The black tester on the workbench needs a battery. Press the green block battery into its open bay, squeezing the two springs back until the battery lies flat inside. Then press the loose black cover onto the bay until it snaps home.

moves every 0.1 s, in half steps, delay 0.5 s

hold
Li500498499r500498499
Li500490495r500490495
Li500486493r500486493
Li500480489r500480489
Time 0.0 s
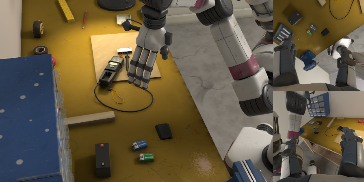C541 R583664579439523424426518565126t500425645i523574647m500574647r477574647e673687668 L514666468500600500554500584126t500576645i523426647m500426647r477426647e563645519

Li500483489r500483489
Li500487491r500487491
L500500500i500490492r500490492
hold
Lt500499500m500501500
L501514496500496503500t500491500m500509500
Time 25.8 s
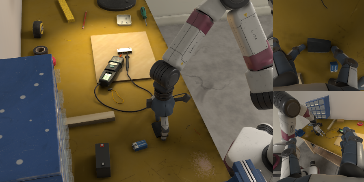C541 R583654579439523424426518565126t500425645i523574647m500574647r477574647e688660657 L525740480500600500518500402075t500547645i523397629m500455647r477398629e575632517

L501502498500500500500t500495500m500505500
Lm500505500
L500502500t500495500m500505500
Lt500495500m500505500
Lt500499500m500501500
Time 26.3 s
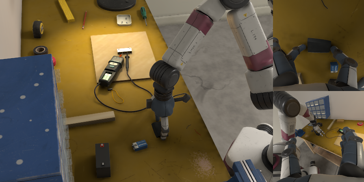C541 R583654579439523424426518565126t500425645i523574647m500574647r477574647e688660657 L525740480500600501518501402070t500544645i523397629m500457646r477398629e574632517

Lt500496500i500503502m500506500r500501501
Li500506505m500507500r500503503
Li500506505r500504503
Lr500505504
Li500505504r500506504
L500502500i500506504
L500498500i500506504r500503503
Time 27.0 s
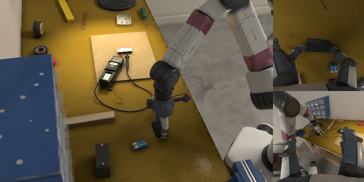C541 R583654579439523424426518565126t500425645i523574647m500574647r477574647e688660657 L525740480500600501518501402065t500542645i523398629m500459646r477398629e574632517

L500494500t500496500i500505504r500502502
L499486502e508500509
L499478502t500495499r500505504e511500512
L499480502
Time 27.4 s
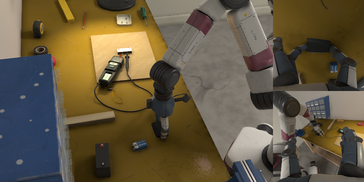C541 R583654579439523424426518565126t500425645i523574647m500574647r477574647e688660657 L525740480500600501518501402064t500541645i523404634m500460647r477403633e574632517

Li500499499r500505503
hold
hold
L484490518500504500500t500496500i500501500m500507499
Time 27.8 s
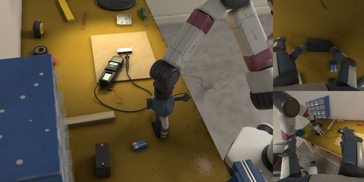C541 R583654579439523424426518565126t500425645i523574647m500574647r477574647e688660657 L525739480500600501518501402063t500541645i523409639m500461647r477406636e575632517

L466478537500508500500
L448466559500514500500
L438460571500516500500e502516527
L432460579502518501500e496520528
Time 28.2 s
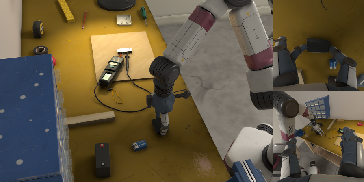C541 R583654579439523424426518565126t500425645i523574647m500574647r477574647e688660657 L525736480500600501518501402063t500541645i523410639m500460647r477411639e577632518

L433466582502518501500e485522522
L433474585502518501500e479522517
L433480587502518501500e473526514
L432488589502518501500e466530511
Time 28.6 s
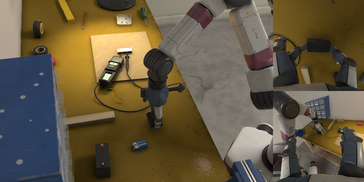C541 R583654579439523424426518565126t500425645i523574647m500574647r477574647e688660657 L518732487500600500512500401063t500541645i523411639m500461647r477412639e577633521

L431490591500518500500e460534509
L432490589502518501500e458538508
L432490589502518501500e449544503
L431496591502518501500e445550502
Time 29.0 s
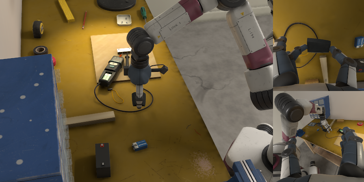C541 R583654579439523424426518565126t500425645i523574647m500574647r477574647e688660657 L504724505500600500499500400063t500541645i523411639m500461647r477412639e575638526

L433502587502518501500e440558496
L448518569502518501500e447558496
L461530549503516502500
L480522525503510502500
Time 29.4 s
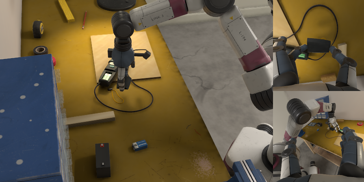C541 R583654579439523424426518565126t500425645i523574647m500574647r477574647e688660657 L490721524500600500486500401063t500541645i523411639m500461647r477412639e567645529

L492508507
hold
hold
hold
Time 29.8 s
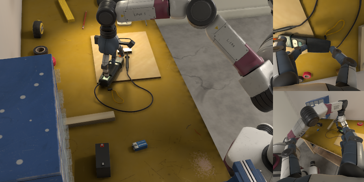C541 R583654579439523424426518565126t500425645i523574647m500574647r477574647e688660657 L477722541501600500473500404063t500541645i523411639m500461647r477412639e555657529

hold
L500512500
L500524500502502501500
L500524500
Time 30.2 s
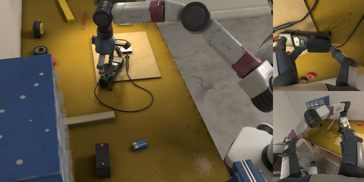C541 R583654579439523424426518565126t500425645i523574647m500574647r477574647e688660657 L474725545500600501469501405063t500541645i523411639m500461647r477412639e552661528

L500514500
L500508500
L500504500
hold
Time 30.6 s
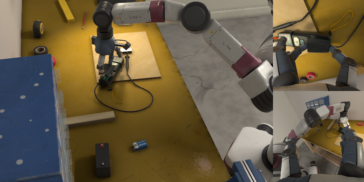C541 R583654579439523424426518565126t500425645i523574647m500574647r477574647e688660657 L474726545499600501469501405063t500541645i523411639m500461647r477412639e552661528

hold
Lt500497500m500504500
Lt500499500m500501500
Lt500501500m500499500
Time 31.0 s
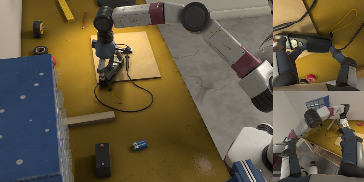C541 R583654579439523424426518565126t500425645i523574647m500574647r477574647e688660657 L474730545499600502468501405063t500541645i523411639m500461647r477412639e552661529

Lt500502500m500498500
Lt500504500m500497500
Lm500497500
Li500498499r500497498
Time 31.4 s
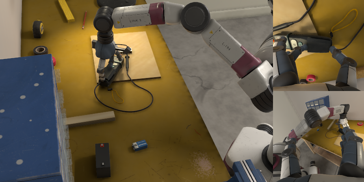C541 R583654579439523424426518565126t500425645i523574647m500574647r477574647e688660657 L474730545499600502468501405063t500541645i523411639m500461647r477412639e552661529

Li500492495r500492495
Li500490493r500491494
L500498500i500490493r500491494
L500496503i500493494r500493494
